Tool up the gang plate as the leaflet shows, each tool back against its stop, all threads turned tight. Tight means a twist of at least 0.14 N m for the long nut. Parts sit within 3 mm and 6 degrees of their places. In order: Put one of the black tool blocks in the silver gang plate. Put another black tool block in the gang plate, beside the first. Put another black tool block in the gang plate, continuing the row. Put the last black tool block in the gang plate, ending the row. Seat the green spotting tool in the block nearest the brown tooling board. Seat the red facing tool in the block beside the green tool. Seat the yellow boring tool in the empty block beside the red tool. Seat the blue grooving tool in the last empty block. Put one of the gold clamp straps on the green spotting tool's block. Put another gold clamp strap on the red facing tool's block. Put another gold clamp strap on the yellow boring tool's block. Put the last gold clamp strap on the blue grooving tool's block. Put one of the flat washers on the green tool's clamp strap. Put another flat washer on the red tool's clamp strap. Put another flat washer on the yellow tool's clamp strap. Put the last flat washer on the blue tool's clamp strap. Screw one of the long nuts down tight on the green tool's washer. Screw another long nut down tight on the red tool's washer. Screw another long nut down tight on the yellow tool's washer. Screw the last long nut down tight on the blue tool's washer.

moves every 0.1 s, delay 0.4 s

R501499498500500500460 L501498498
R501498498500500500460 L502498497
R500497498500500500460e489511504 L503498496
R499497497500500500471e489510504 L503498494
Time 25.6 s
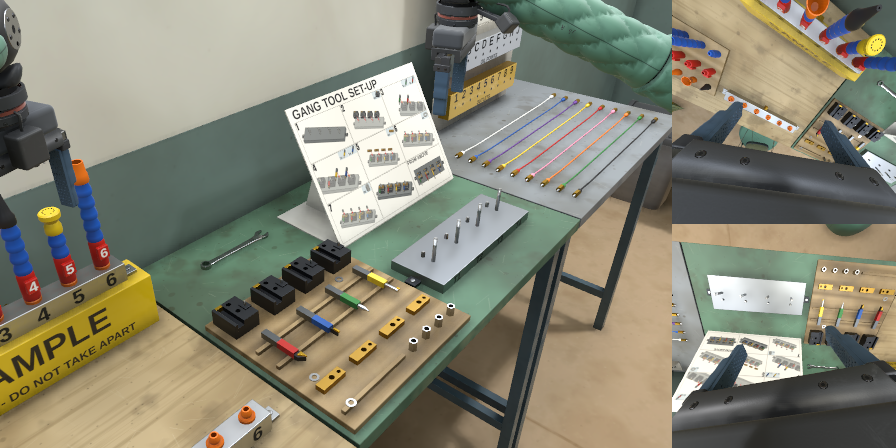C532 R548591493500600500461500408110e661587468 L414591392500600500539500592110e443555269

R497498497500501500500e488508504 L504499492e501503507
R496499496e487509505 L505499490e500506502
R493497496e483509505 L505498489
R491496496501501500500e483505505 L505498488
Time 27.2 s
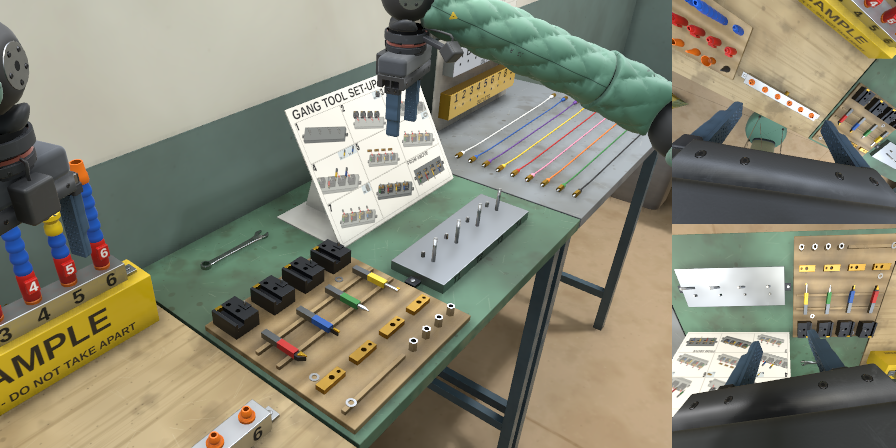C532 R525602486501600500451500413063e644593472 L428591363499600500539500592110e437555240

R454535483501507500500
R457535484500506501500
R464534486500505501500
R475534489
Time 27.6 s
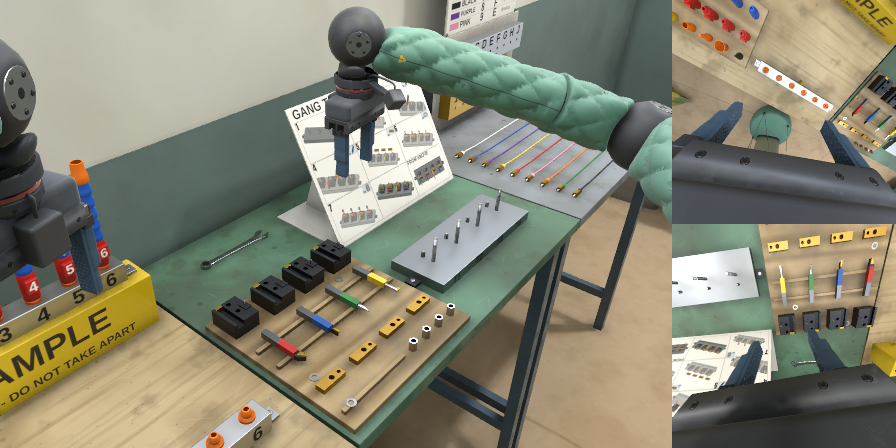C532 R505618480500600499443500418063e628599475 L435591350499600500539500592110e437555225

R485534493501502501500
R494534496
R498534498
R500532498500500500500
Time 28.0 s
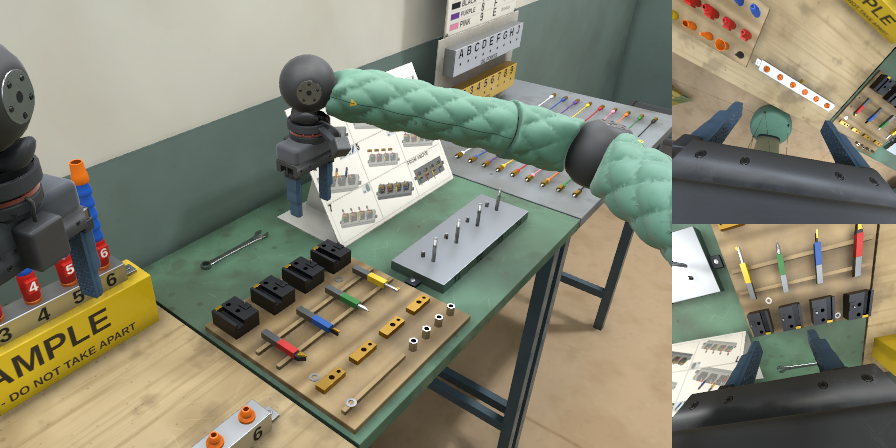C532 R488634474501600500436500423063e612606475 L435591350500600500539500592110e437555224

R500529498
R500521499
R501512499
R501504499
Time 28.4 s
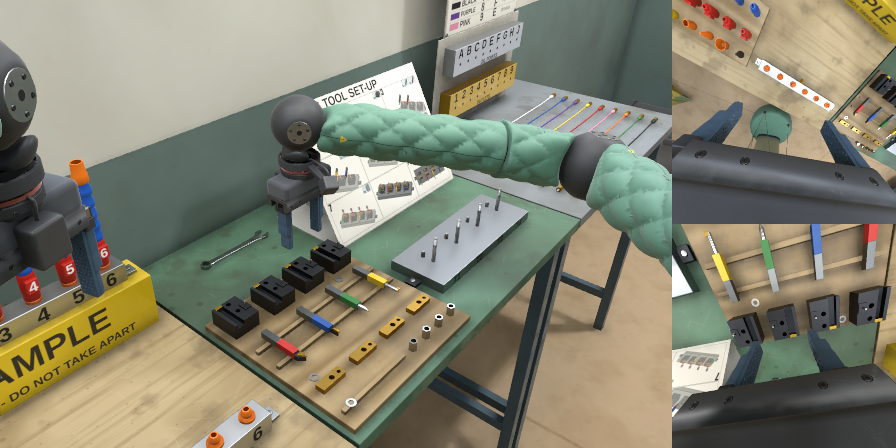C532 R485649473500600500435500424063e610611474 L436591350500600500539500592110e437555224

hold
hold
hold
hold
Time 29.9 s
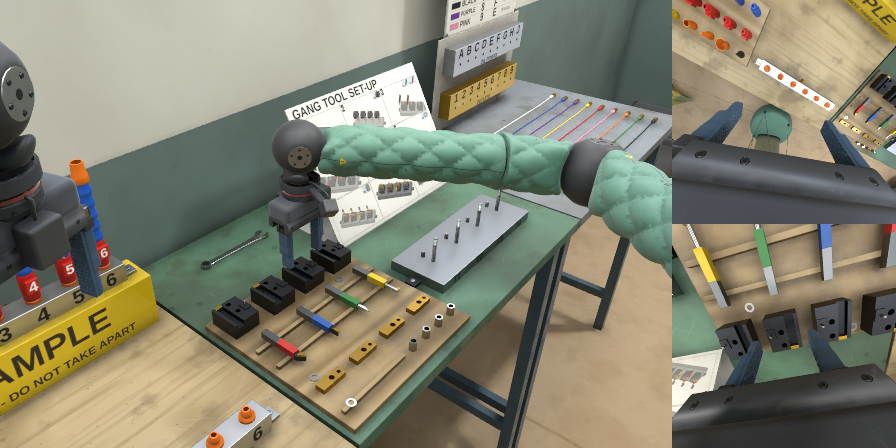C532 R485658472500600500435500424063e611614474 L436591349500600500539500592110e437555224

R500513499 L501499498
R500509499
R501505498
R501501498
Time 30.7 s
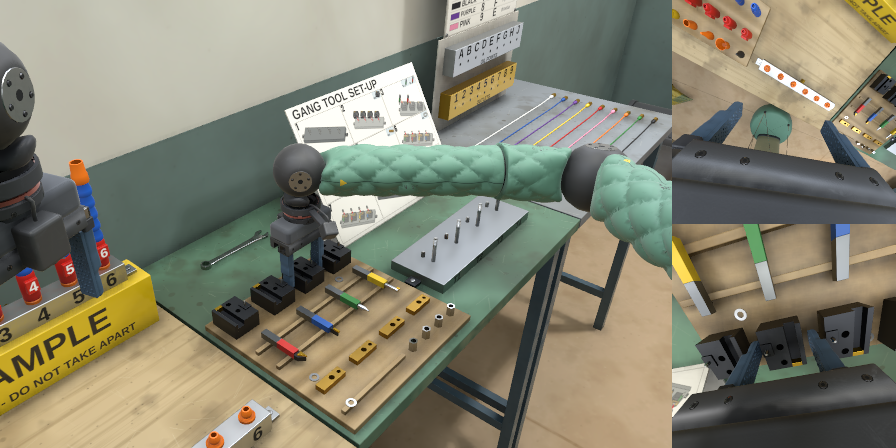C532 R485668472500600500435500424063e612616473 L436591349500600500539500592110e437555224

hold
hold
hold
hold
hold
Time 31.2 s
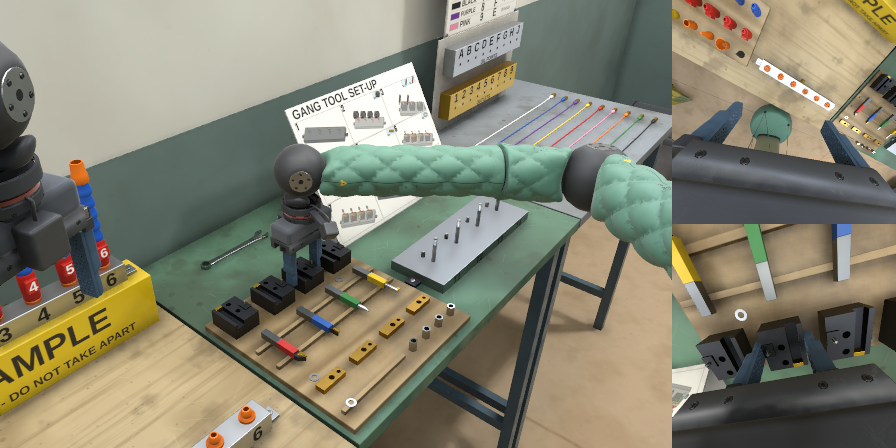C532 R485668472500600500435500424051e612616473 L436591349500600500539500592110e437555224

R500494499
R500488499
R501474499
R503461499
R508454500
R517459502
R532473505
R545486508
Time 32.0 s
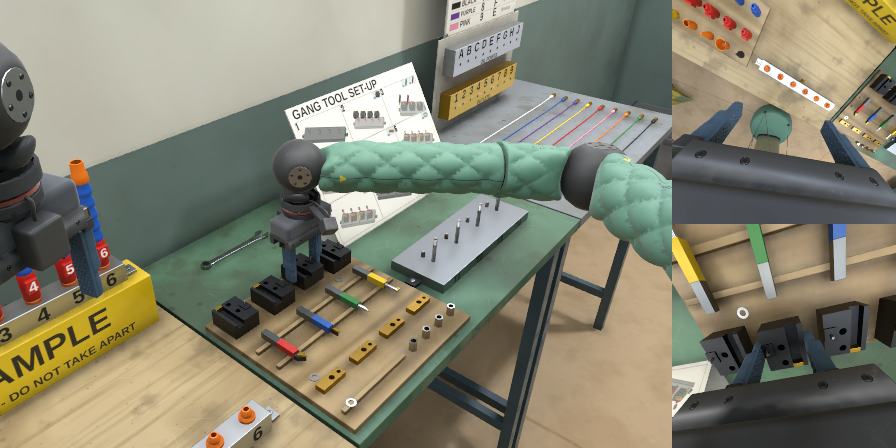C532 R485664472501600500435500424051e612615473 L436591350500600500539500592110e437555224

R553494511
R556496511
R558497511
R559496511
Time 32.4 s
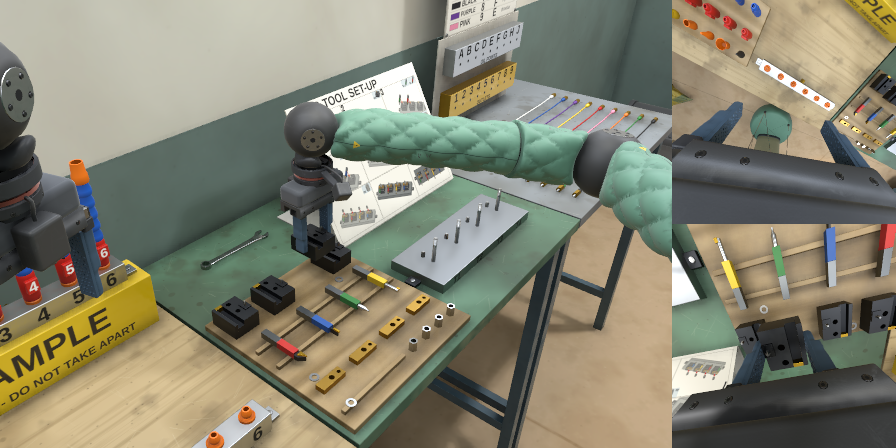C532 R492650474500600500435500424051e619610474 L436591349500600500539500592110e437555224

R557496510
R556496511
R551497510
R542496508500500500500
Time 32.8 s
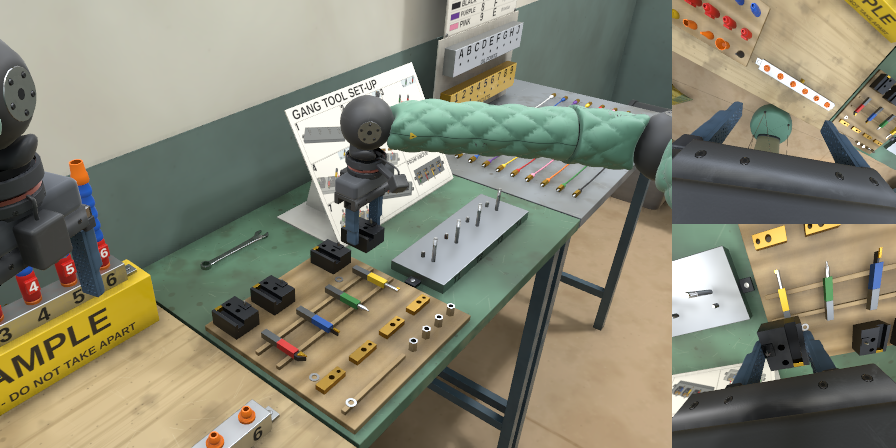C532 R516649479500600500435500424051e643601472 L436591349500600500539500592110e437555224

R527496504
R514496502
R504497499
hold
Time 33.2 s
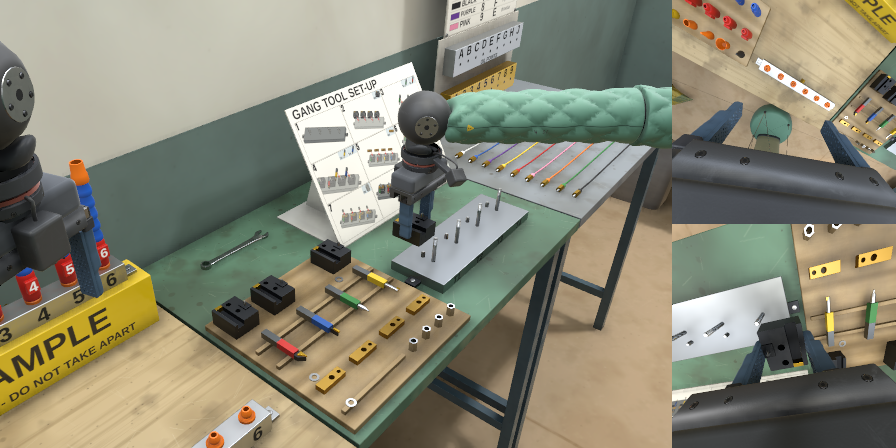C532 R539649483500600500435500424051e665588466 L436591349500600500539500592110e437555223

hold
hold
hold
R501496499
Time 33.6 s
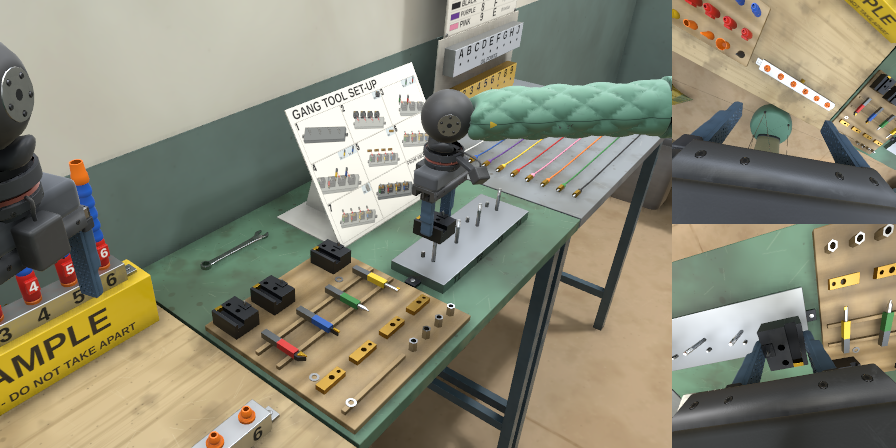C532 R546649485500600500435500424051e671584463 L436591349500600500539500592110e437555224

hold
hold
hold
hold
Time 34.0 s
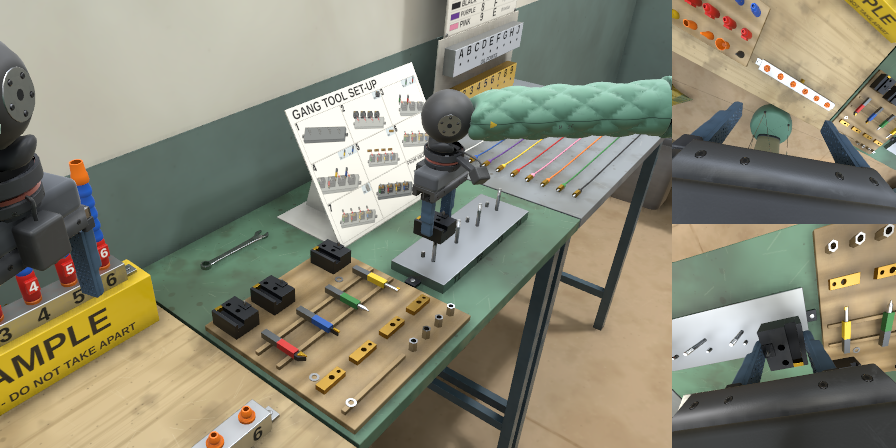C532 R546649485500600500435500424051e671583463 L436591349500600500539500592110e437555224

hold
R500499499
R500502500
R500502500
R501502499
R501502498
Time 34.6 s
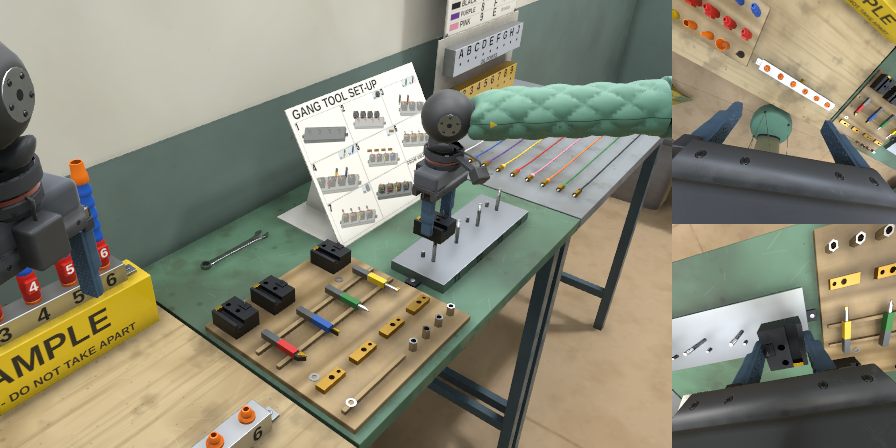C532 R546649485500600500435500424051e671583463 L436591349500600500539500592110e437555224

R501504498
R500508499
R500513499
R500514499
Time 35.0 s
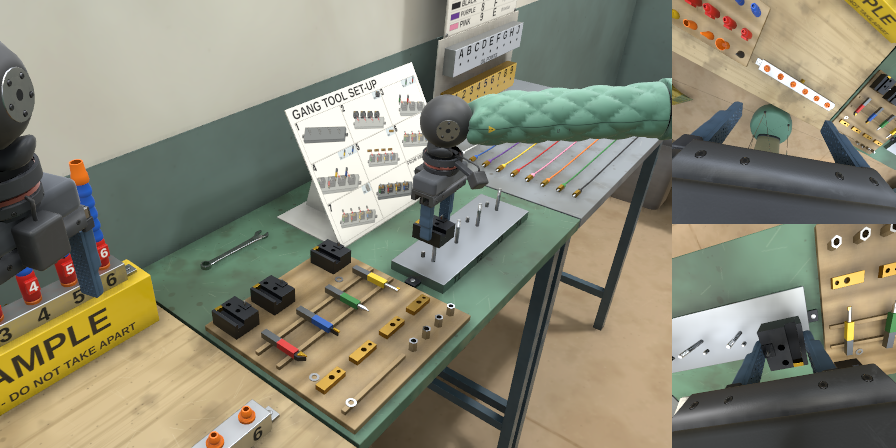C532 R546652485500600500435500424051e671584463 L436591349500600500539500592110e437555224

R501517498
R501521498
R501525499
R500513499
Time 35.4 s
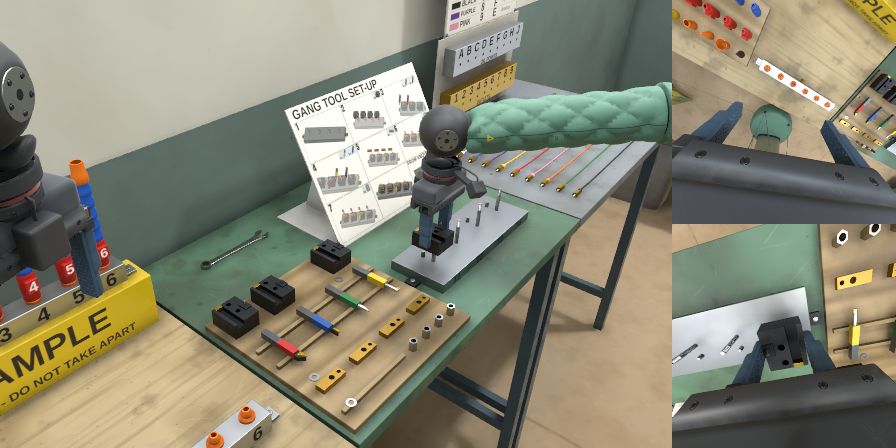C532 R546656485500600500435500424051e670584464 L436591349500600500539500592110e437555224

R501502497
R501499497
R500498498
R500498499
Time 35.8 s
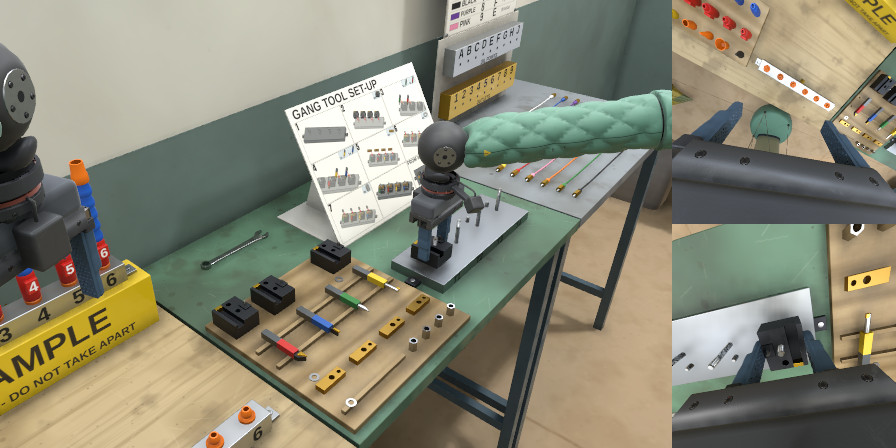C532 R546664486500600499435500424051e669585464 L436591350500600499539500592110e437556224

hold
hold
hold
R501499498500500500510
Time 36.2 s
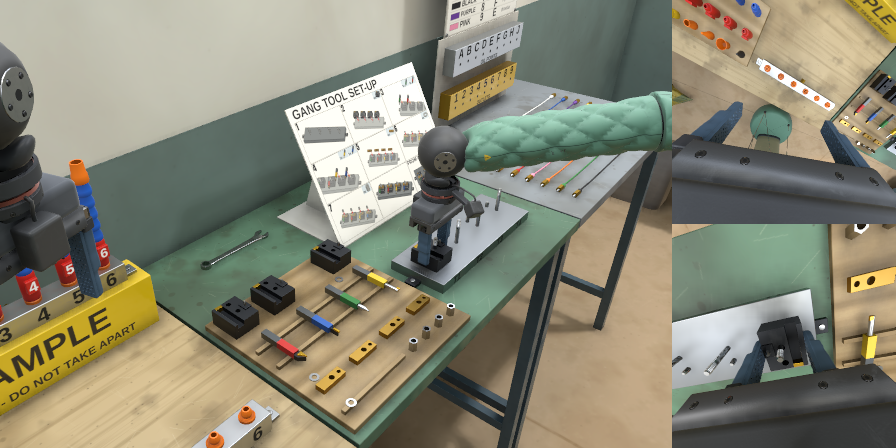C532 R546665485500600500435500424051e669585464 L436591349500600500539500592110e437555223

R501499498500500500508
hold
hold
hold
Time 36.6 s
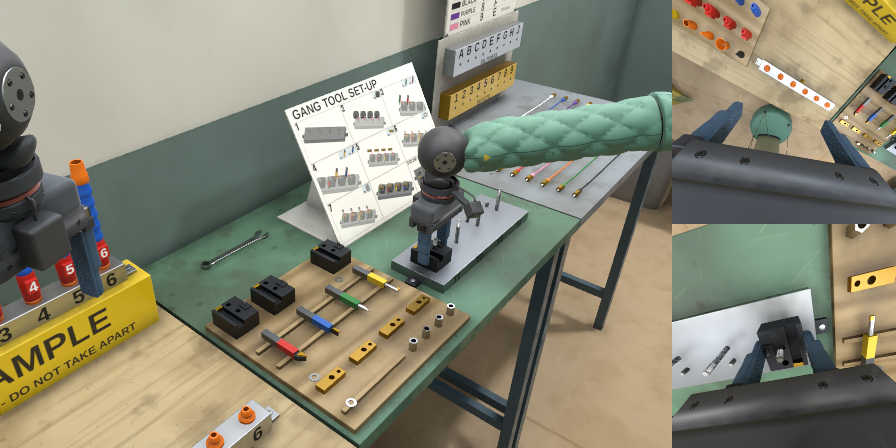C532 R546666485500600500435500424051e669585464 L436591349500600500539500592110e437555224

hold
hold
R500492499
R500485499
R501474499e498506502
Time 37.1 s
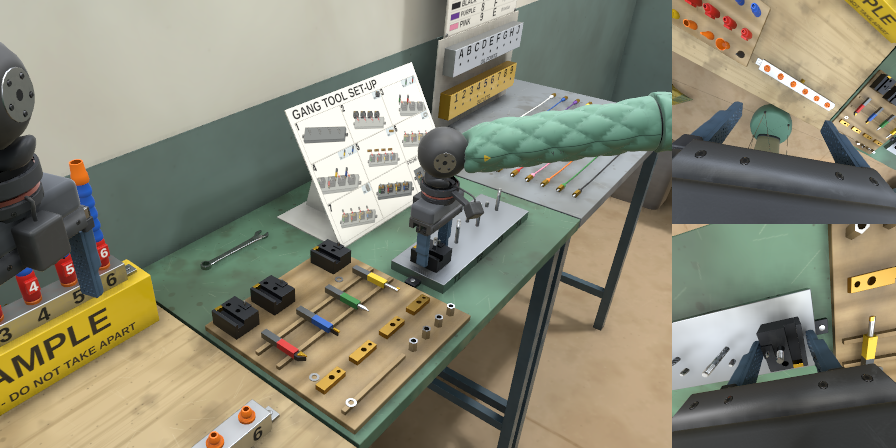C532 R546666485500600500435500424059e669585464 L436591349500600500539500592110e437555224

R500467498
R497471497500502500500
R491481495500506500512
R476491490500515500500
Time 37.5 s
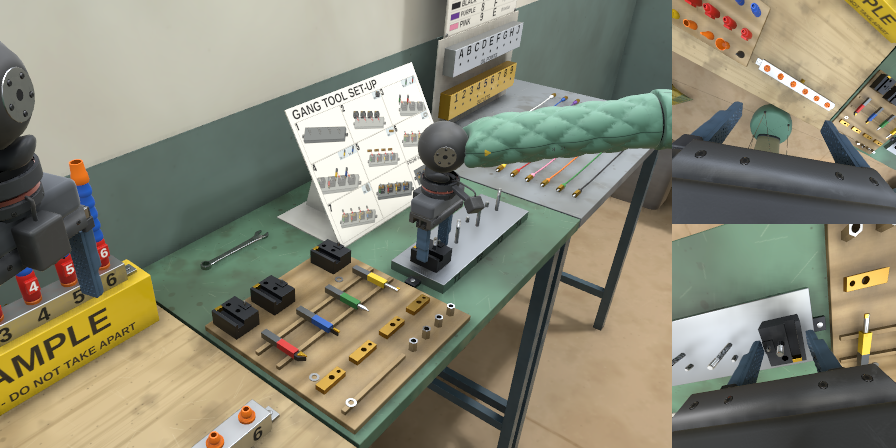C532 R546662485500600500435500424059e669585464 L436591349500600500539500592110e437555224

R462497485500523500500
R450499480500530500500
R444499478500535500500
R442498476500536500500
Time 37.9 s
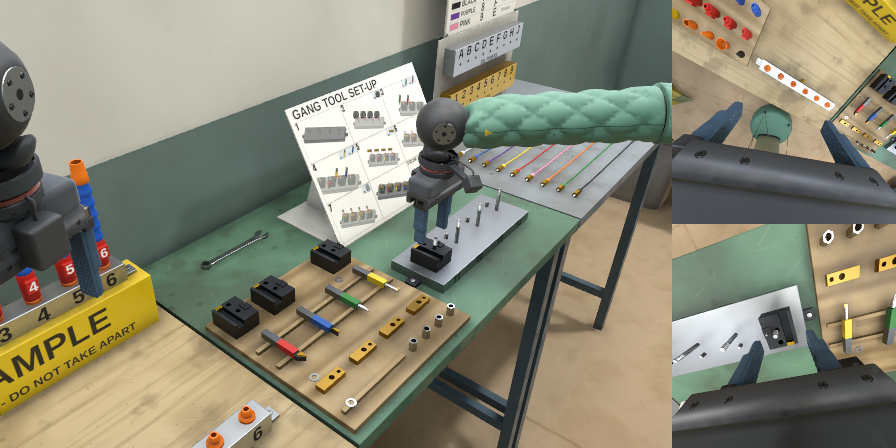C532 R543652484500600500430500429059e669586464 L436591349500600500539500592110e437555224

R440497475501537500500
R442497476501536500500
R442498476500536500500
R442499477500537500500
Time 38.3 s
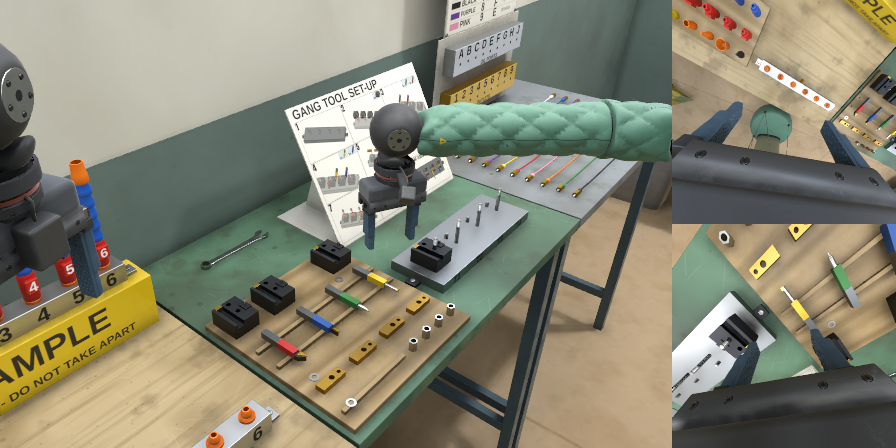C532 R521652476500600499405500468071e651597470 L436591349500600500539500592110e437555224

R442501477501536501500e433523497
R447506478501533501500e440518495
R456511482501528500500e448517493 Le500500506
R471511487500519500500
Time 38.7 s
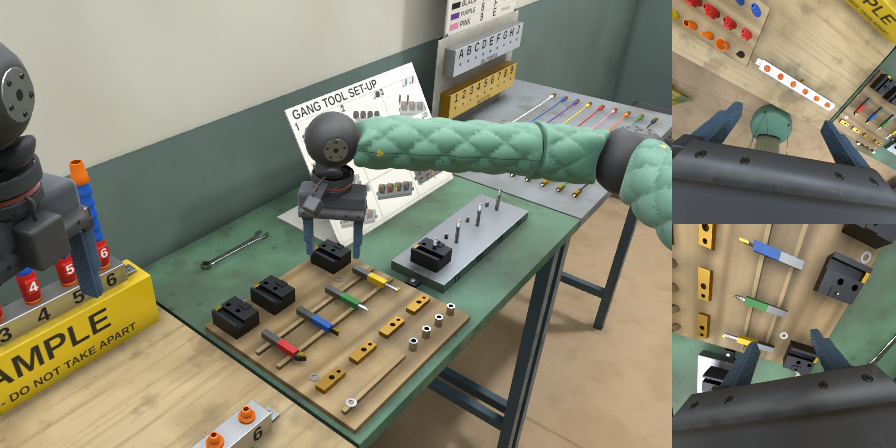C532 R496652467501600499402501520071e625609474 L436591349500600500539500592110e437555224

R487507493500509501500
R496503497
hold
hold
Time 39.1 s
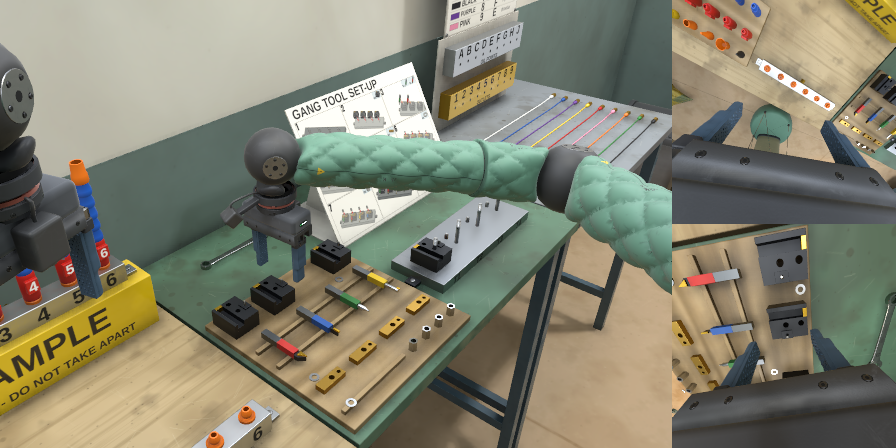C532 R474656458501600500421501561071e601617473 L436591349500600500539500592110e437555224

hold
R500502499
R501507499
R501512499
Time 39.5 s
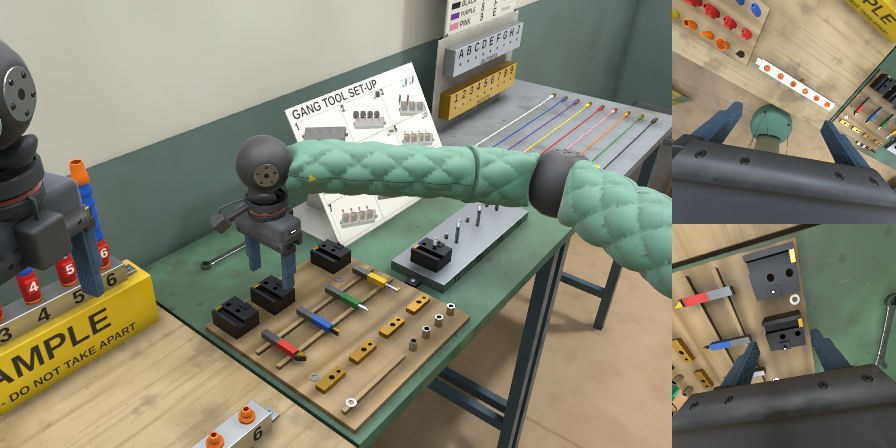C532 R472658458500600500424500565071e597618472 L436591349500600500539500592110e437554224

R501515499
R500515499
R501513499
R501510498
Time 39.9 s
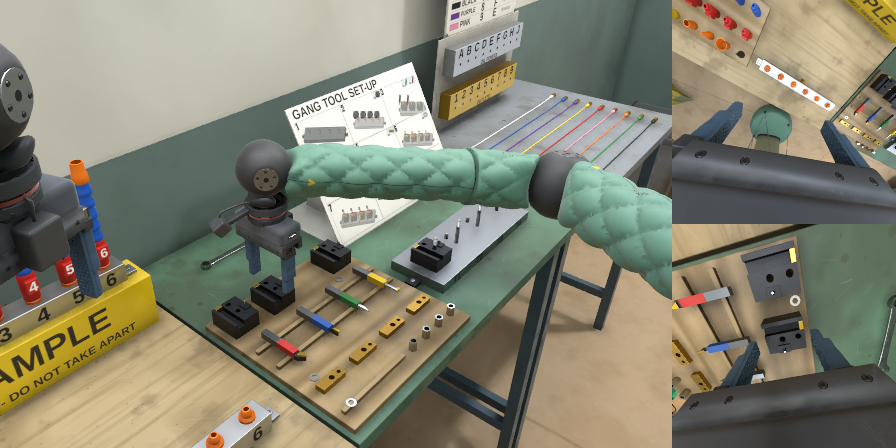C532 R472660458500600500424500565071e597619472 L436591349500600500539500592110e437554224

R501505498
hold
R500499499
R500498499501501500479
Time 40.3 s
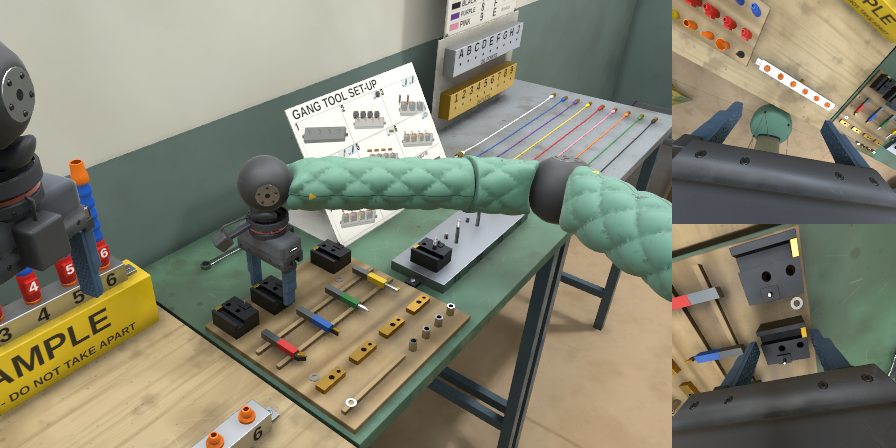C532 R472667458500600500424500565071e598621471 L436591349500600500539500592110e437554224

hold
R501498499500500500500
hold
hold
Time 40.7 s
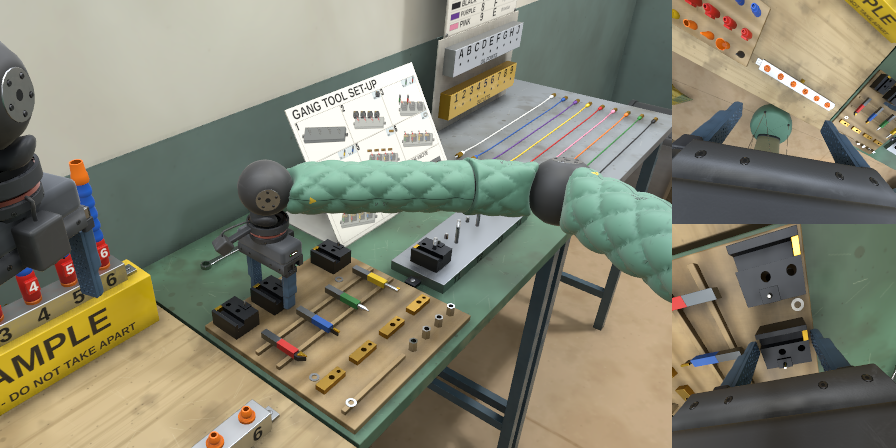C532 R472669458500600500424500565071e598622471 L436591349500600500539500592110e437554224

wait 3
R501493499
R501486499
R501470499
R503457499
R511453503
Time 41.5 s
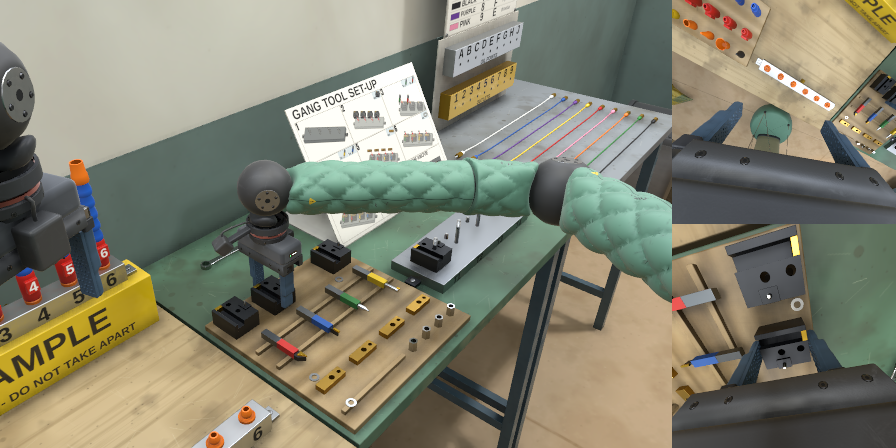C532 R472668458500600500424500565060e598622471 L436591349500600500539500592110e437554224

R521461509
R535478517
R548489524
R556495528
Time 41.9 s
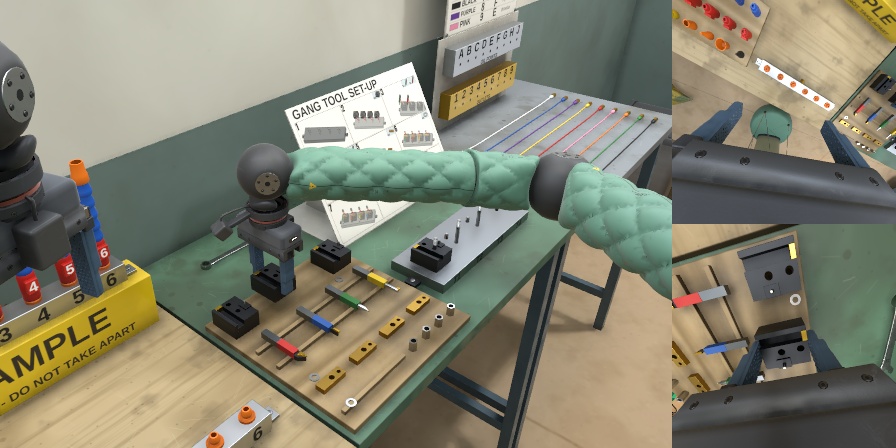C532 R473659458500600500424500565060e598619472 L436591350500600500539500592110e437554224

R556496527
R556496527
R557496527
R557496527
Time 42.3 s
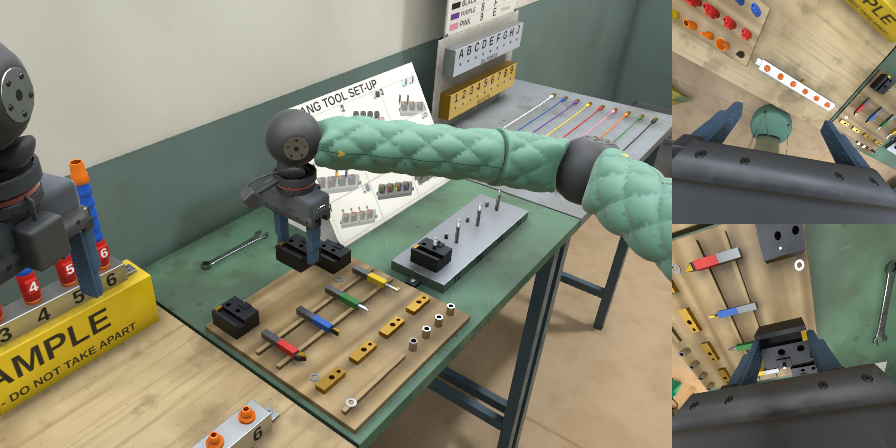C532 R486649465500600500424500565060e612612474 L436591349500600500539500592110e437554224

R557496528
R557496528
R556496527
R556496527
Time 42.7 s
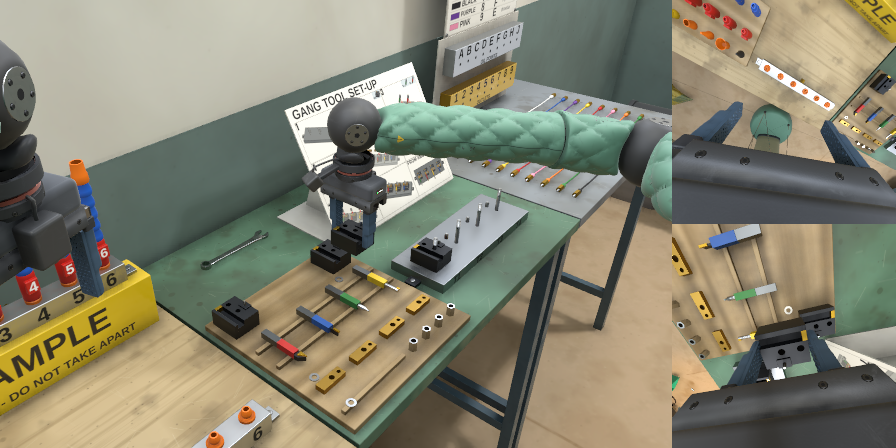C532 R510649477500600500424500565060e637604473 L436591349500600500539500592110e437554223

R556496527
R551496524
R542496519
R528496514e512496494
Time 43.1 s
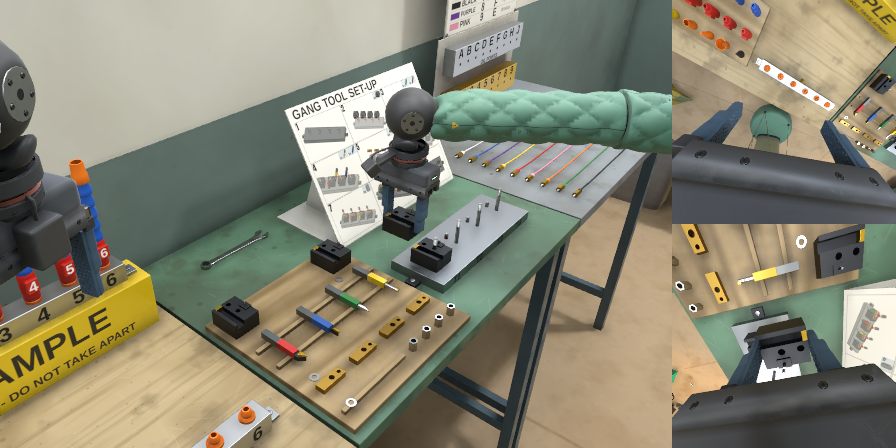C532 R534649489500600500424500565060e660592468 L436591349500600500539500592110e437554223

R514497506e503504499
Re497503502
R502497499
hold
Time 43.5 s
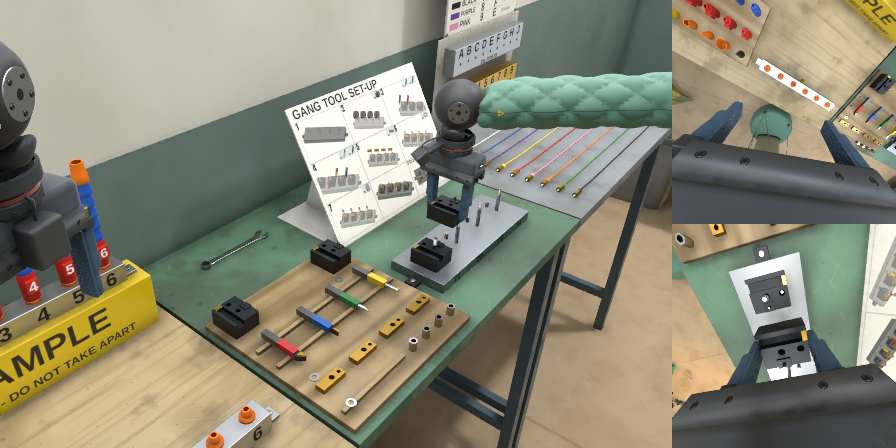C532 R556649500500600500424500565060e676579460 L436591349500600500539500592110e437554223

hold
hold
hold
R500499499
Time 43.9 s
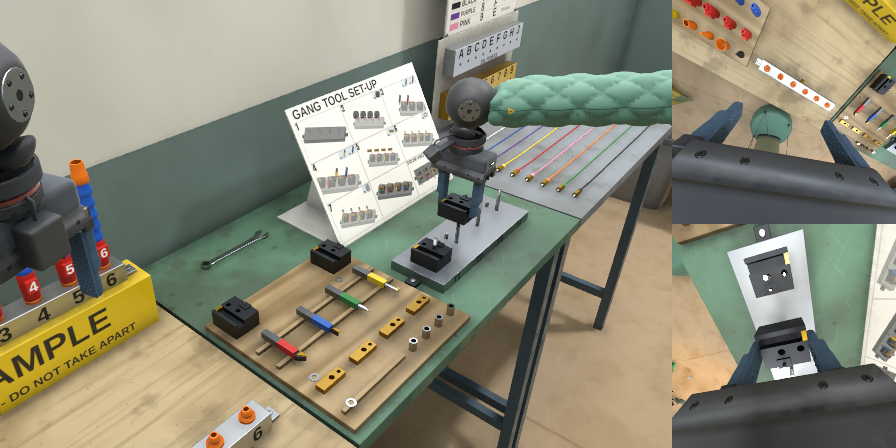C532 R559650502500600500424500565060e678579459 L436591349500600500539500592110e437554223

R500502499
R500502498501500499500
R501501498
R501502498
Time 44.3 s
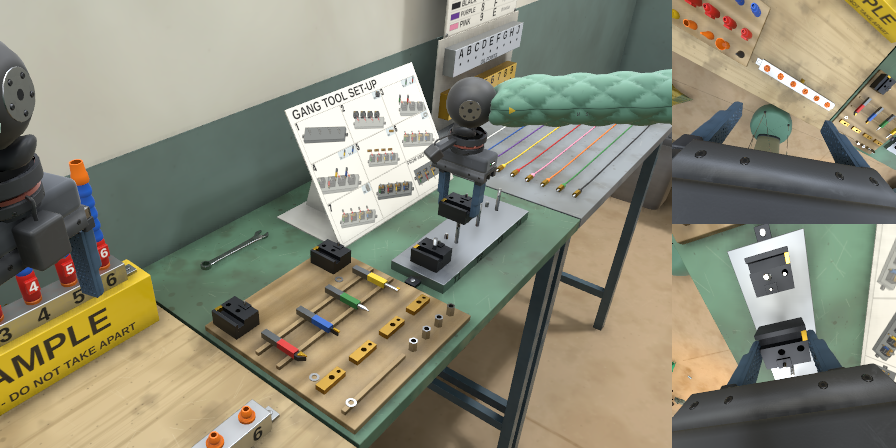C532 R560649502500600500424500565060e679579459 L436591349500600500539500592110e437554223

R501504499
R501509499
R501513499
R500515499
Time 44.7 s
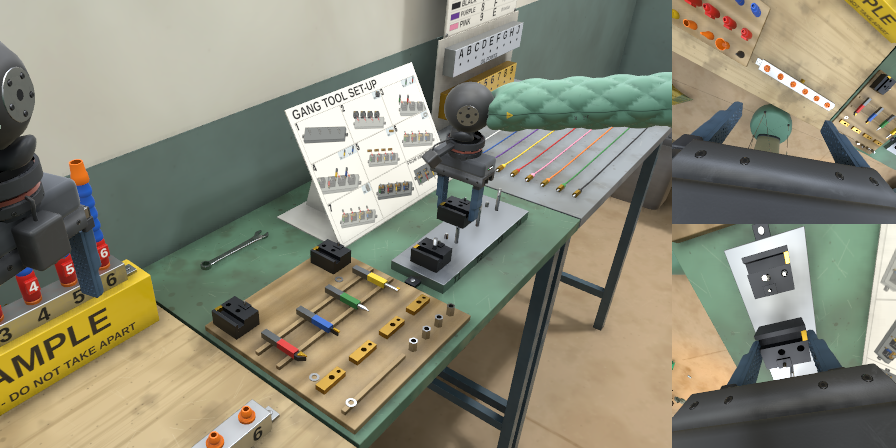C532 R559652502501600501424500565060e678579459 L436591349500600500539500592110e437554223

R500514498
R501510498
R501507499
R501504499
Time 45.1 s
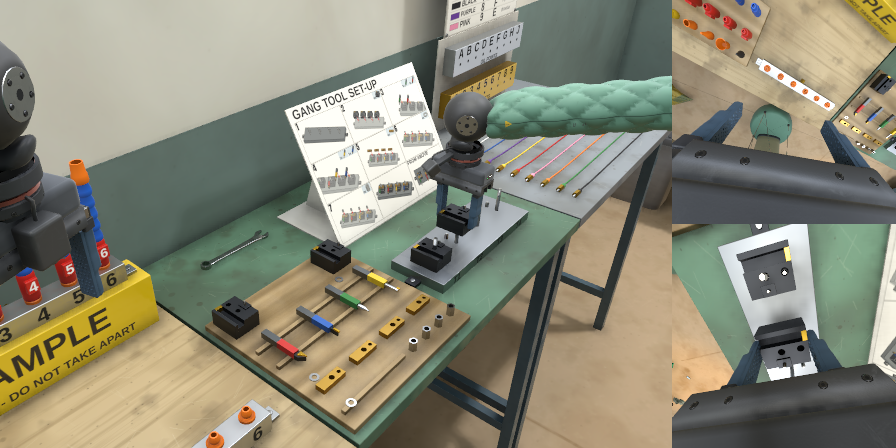C532 R559657502501600501424500565060e677579460 L436591349500600500539500592110e437554223

R501504499
R501502499
R501500499
R500498498
